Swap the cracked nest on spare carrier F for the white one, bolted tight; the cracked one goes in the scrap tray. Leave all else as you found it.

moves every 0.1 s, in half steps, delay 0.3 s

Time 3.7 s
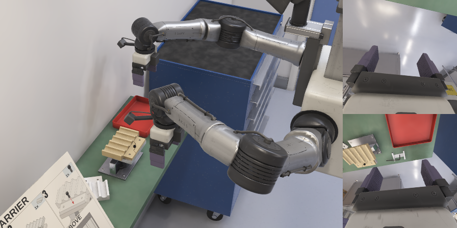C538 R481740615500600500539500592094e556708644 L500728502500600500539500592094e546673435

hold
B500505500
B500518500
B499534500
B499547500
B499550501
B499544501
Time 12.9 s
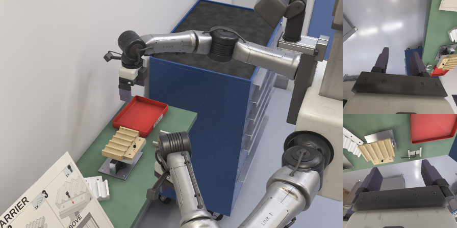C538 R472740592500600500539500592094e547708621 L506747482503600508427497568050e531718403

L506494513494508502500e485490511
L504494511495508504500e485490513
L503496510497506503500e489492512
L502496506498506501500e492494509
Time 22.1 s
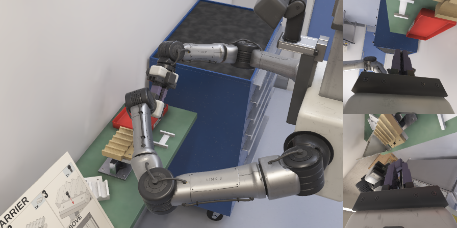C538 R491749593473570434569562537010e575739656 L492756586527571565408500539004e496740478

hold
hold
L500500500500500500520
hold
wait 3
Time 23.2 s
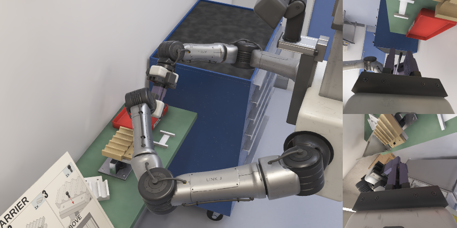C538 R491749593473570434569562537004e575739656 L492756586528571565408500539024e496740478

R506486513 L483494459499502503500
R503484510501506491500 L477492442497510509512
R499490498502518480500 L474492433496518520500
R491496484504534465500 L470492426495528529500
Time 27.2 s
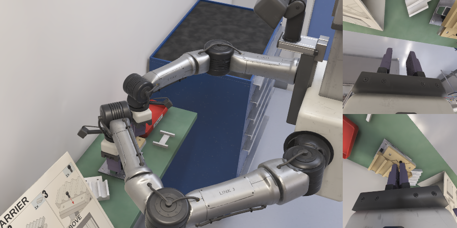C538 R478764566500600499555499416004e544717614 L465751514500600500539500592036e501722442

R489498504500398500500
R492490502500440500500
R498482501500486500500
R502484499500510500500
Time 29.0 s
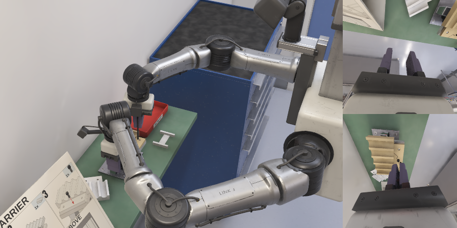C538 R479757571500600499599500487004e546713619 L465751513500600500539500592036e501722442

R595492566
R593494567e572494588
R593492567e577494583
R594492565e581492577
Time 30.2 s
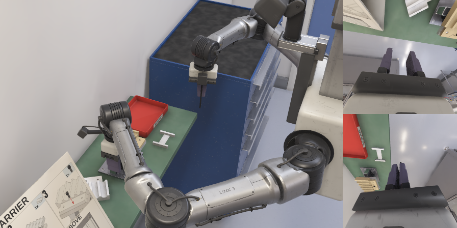C538 R534751609500600499599500487004e590711669 L465751514500600500539500592036e501721442

hold
hold
B500496498
B500485492
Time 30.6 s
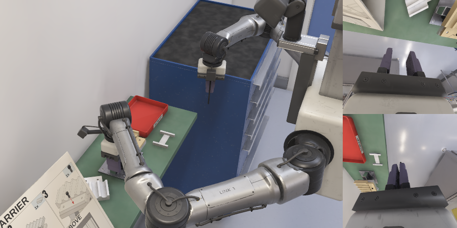C538 R539750613500600499599500487004e597711672 L465751514500600500539500592036e501721442

B500470483
B501456475
B503446469
B504440466
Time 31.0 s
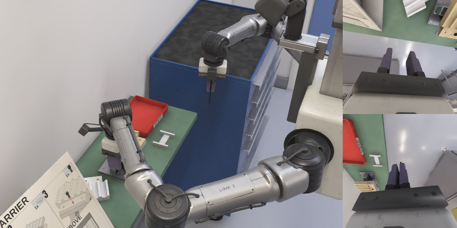C538 R541751616500600499599500486004e598711674 L466750518500600500540500592036e501721445

B505439465
B506443468
L500500500 B506453473
B505466480
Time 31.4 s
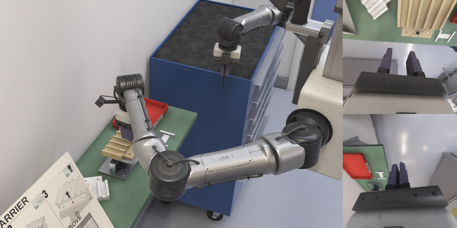C538 R558750645500600499597500477004e618711694 L474750553500600500548500588036e502721474

B504482488
hold
hold
hold
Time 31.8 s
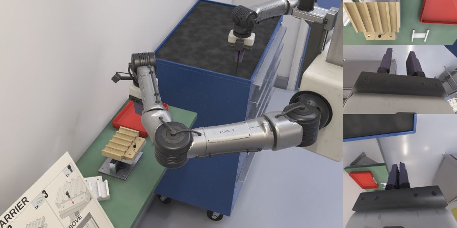C538 R571750666500600499596500471004e638711713 L482751581500600500554500584036e504721503

hold
hold
hold
hold
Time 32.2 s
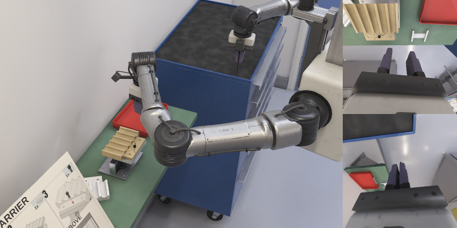C538 R572751667500600499595499470004e639711715 L482751582500600500554500584036e504721505

L501508493500516500464
L499516485500536500500
L498530470500562500500
L499540460500586500500
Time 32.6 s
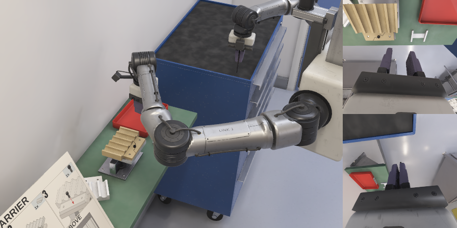C538 R572750667500600499595500470004e639711715 L482751582500600500555500583036e504721505

L498550454500600500500
L497550452500604500500
L497550452500604500500e518510452
L499546455500600500500e516504458
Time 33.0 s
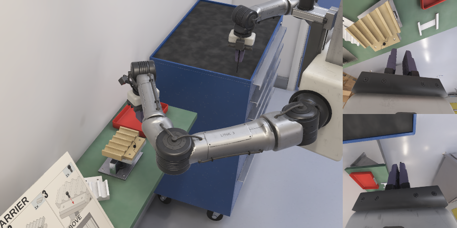C538 R572750667500600499595500470004e639711715 L481757576500600500588500548014e505724500

L498534467500578500500
L500524478500552500500
L499510489500526500500
hold
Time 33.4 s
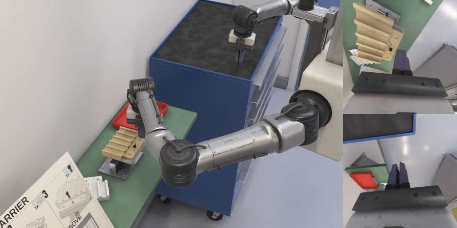C538 R572751667500600499595500470004e639711715 L481767566500600500598500479000e509726491

hold
hold
L497504495
L494510489
L492518480
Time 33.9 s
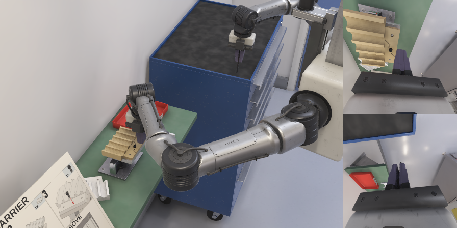C538 R572750667500600499595500470004e639711715 L481769564500600500593500463000e510727488

L489522474
L490526476501498502500
L492526484
L496520493
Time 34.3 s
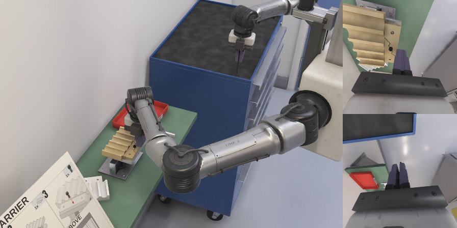C538 R572750667500600499595500470004e639711715 L480772561500600500593500463000e511727487

L496512500
L489506506
L483502511
L492500523
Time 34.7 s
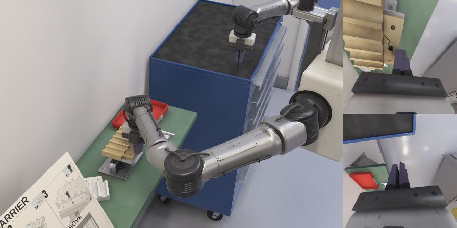C538 R572750667500600499595500470004e639711715 L478776559500600500593500464000e512729484

L502498530
L509500543
L512500544
L516500530
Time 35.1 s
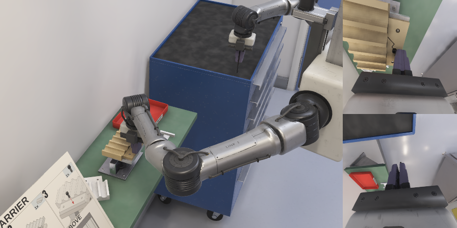C538 R572751667500600499595499470004e639711715 L477777560500600500593500464000e511729486

L517500507
L504502469
L485500442
L473500458
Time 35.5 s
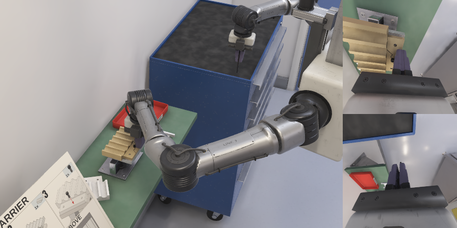C538 R572750667500600499595500470004e639711715 L480777567500600500593500464000e509730491

L474498493
L490500523
L504500534e488494524
L509500543e486496530
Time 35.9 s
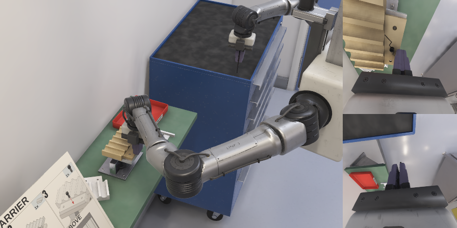C538 R572751667500600499595500470004e639711715 L478777559500600500593500464000e512729485

L512500544e489500526
L516500530e496506514
L517502507
L504502469
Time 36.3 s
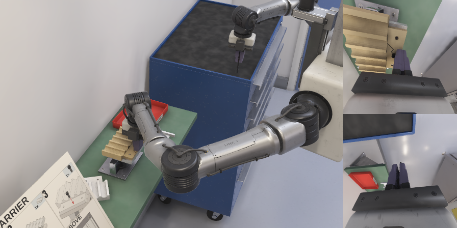C538 R572751667500600499595499470004e639711715 L478777564500600499593500464000e510729489

L485500442
L473498458
L474500493
L491500525
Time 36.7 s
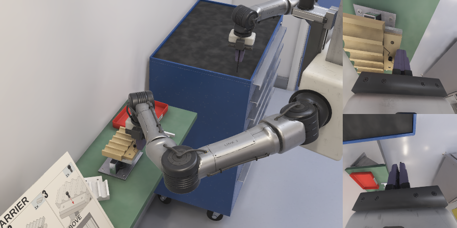C538 R572750668500600499595500470004e639711715 L480777563500600500593500463000e510729488

L504500534
L509500543
L512502544
L516502530
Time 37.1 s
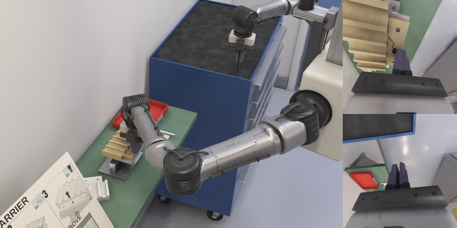C538 R572751667500600499595499470004e639711715 L477777560500600500593500464000e511729486

L517502507
L504502469
L486500444
L474500459
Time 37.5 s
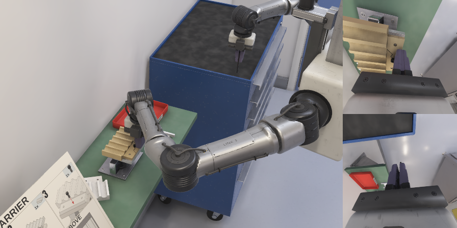C538 R572750667500600499595500470004e639711715 L480777567500600500593500464000e509730490

L474498493
L490498523
L504500534
L509500543
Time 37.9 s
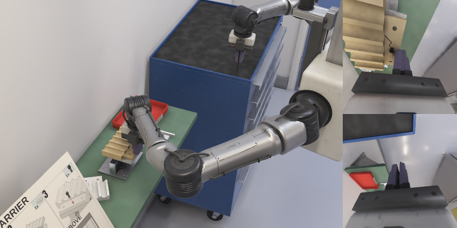C538 R572751667500600499595500470004e639711715 L478777559500600500593500464000e512729485

L511500542e489500526
L515500528e495498512
L520502512e499494498
L516502501e503498492
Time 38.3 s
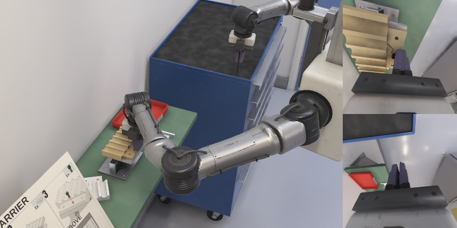C538 R572751667500600499595499470004e639711715 L478777564500600500593500464000e510730489

L509500495
hold
hold
L487500471
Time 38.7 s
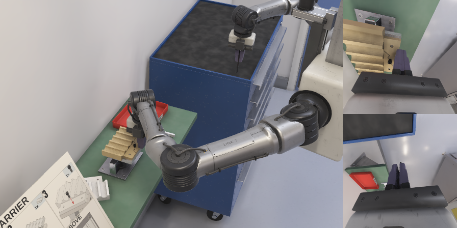C538 R572750667500600499595500470004e639711715 L481777566500600500593501464000e510729490

L476500447
L470500457499500498500
L474500493
L490500523
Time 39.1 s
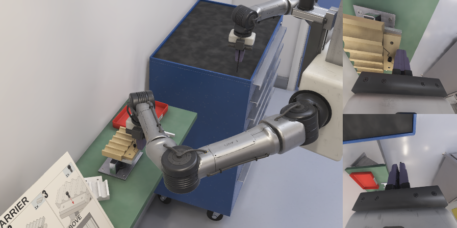C538 R572750668500600499595500470004e639711715 L480777563500600500593501464000e510729488

L504500534
L509500543
L510500545
L515500528
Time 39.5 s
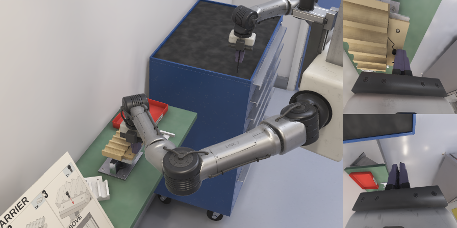C538 R572751667500600499595499470004e639711715 L477777560501600499593499463000e511729487

L518498509
L513492495501504502500
L507484496500514500526
L499474498500538500500
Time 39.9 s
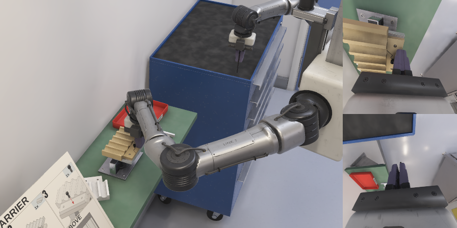C538 R572750668500600499595500470004e639711715 L480777567501600500593499463000e509730491

L493466499500564500500
L491462496500586500500
L492464493500600500500e499480498
L490466494500608500500e500478496
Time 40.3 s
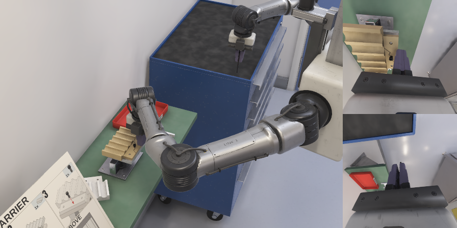C538 R572750667500600499595500470004e639711715 L481773566500600500585500447000e510729490

L490472494500608500500e499482498
L490486494500604500500
L492500493500596500500
L493510495500576500500
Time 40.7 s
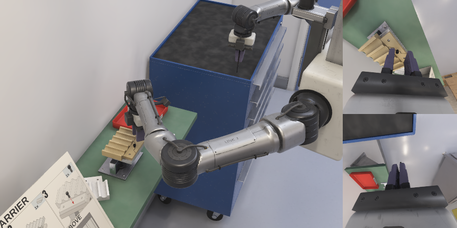C538 R572750667500600499595500470004e639711715 L479766565500600500539500408026e509725489

L494512497500550500500
L496508497500526500500
hold
hold
